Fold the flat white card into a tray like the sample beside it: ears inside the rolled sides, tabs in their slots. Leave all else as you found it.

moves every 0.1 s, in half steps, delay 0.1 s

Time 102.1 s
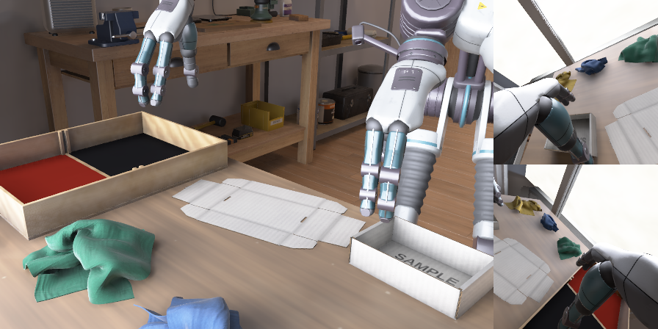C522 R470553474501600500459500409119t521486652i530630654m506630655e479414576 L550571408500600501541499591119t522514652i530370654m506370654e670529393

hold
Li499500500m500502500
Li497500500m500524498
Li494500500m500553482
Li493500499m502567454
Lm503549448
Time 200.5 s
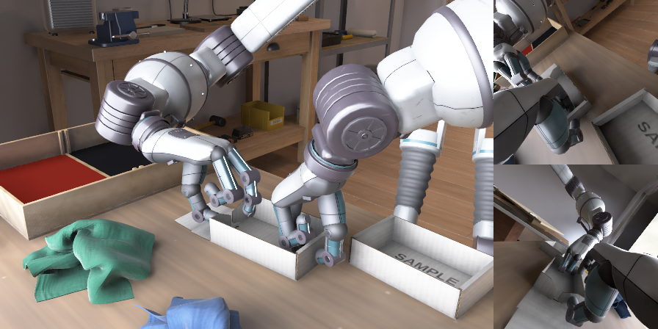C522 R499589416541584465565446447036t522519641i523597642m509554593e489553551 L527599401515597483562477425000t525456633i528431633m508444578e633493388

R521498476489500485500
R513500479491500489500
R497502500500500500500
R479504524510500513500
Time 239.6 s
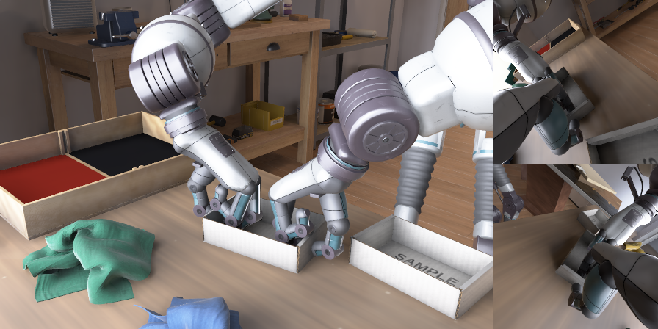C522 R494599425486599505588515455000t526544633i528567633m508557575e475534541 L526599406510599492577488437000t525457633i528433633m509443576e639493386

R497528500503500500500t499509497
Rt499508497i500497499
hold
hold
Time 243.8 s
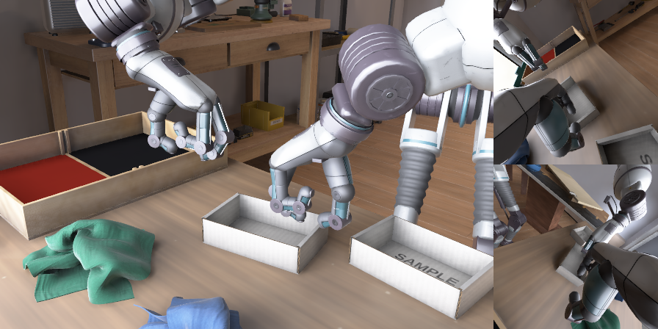C522 R479571434497600500589503455026t524526634i525590635m508555593e468519551 L526585406510599493577488437012t524464633i526419635m509445591e642485384

R474472515 L546456474505496507500t500509500i499492500
L546454474508496506500t500505500i499495500m500500501
L546456474508496506500
R498502499 L543456474506496505500
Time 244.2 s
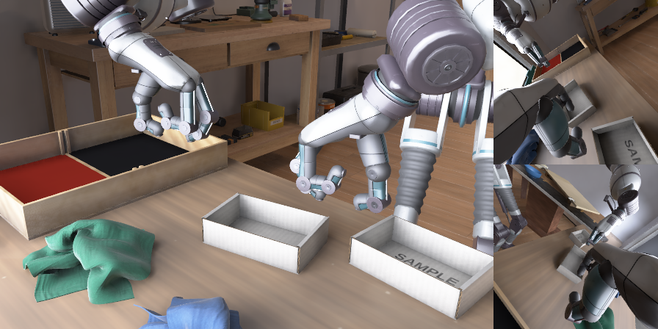C522 R474566437499600500589501455026t524526634i525590635m508555593e467516554 L535575401505600497580494440026t524473633i525410635m509445593e655480381

L542456475506496505500
L541460477505496504500
L526474485503496503500
L510490495502498501500
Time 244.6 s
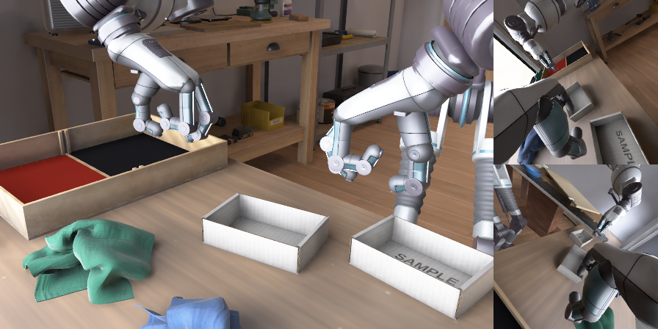C522 R474566437499600500589501455026t524526634i525590635m508555593e467516554 L544566396501600500581499442026t524474633i525410635m509445593e669478379

hold
hold
hold
hold
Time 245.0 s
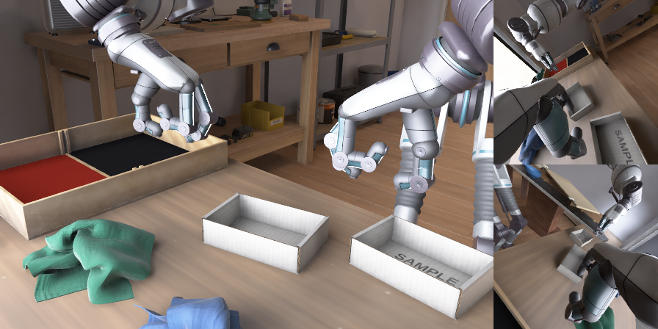C522 R474566437499600500589501455026t524526634i525590635m508555593e467516554 L544566396500600500582500442026t524474633i525410635m509445593e671477379

hold
hold
hold
hold
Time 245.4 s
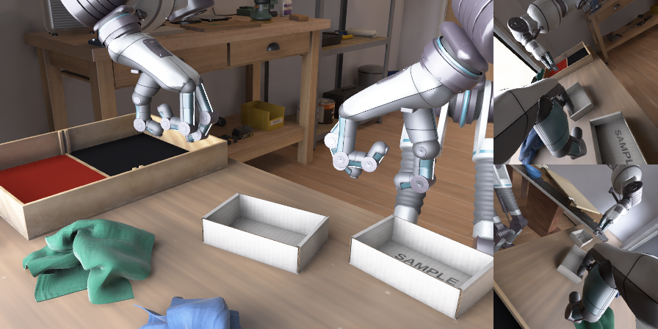C522 R474566437499600500589501455026t524526634i525590635m508555593e467516554 L544566396501600500582500442026t524474633i525410635m509445593e671477379

hold
hold
hold
hold
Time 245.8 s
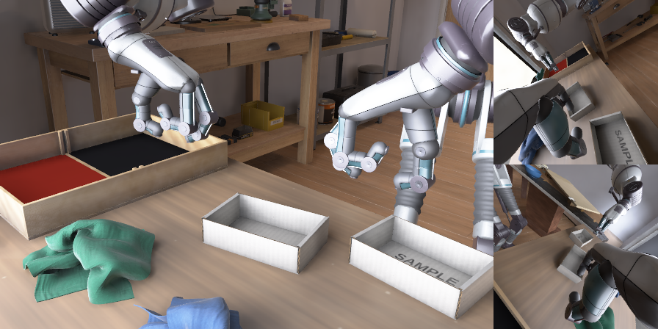C522 R474566437499600500589501455026t524526634i525590635m508555593e467516554 L544566396501600500582500442026t524474633i525410635m509445593e671477379

hold
hold
hold
hold
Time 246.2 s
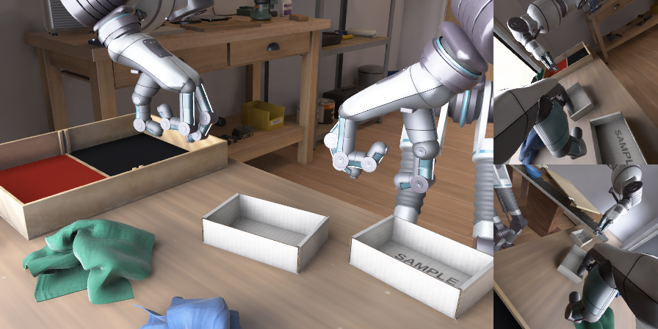C522 R474566437499600500589501455026t524526634i525590635m508555593e467516554 L544566396501600500582500442026t524474633i525410635m509445593e671477379

done
